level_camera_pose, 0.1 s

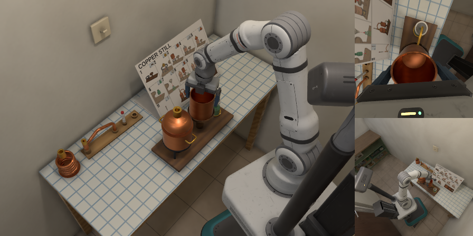R 98 1050 880, 0 100 0, 92 0 -38, 110. Base. Camera 1258, 0 80 60, 100 0 0
R525762470500600500592500462110 B500500500

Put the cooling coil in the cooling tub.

R525759470
